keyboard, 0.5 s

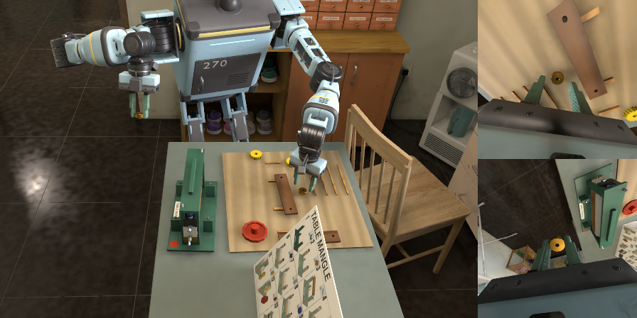R -274 824 1159, -4 94 -34, 99 0 -12, 27. L 258 1076 1129, 0 100 0, -81 0 59, 47. Base. Camera 1128, 2 65 76, 100 -4 0

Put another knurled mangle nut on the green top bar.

R> x27 L> f24
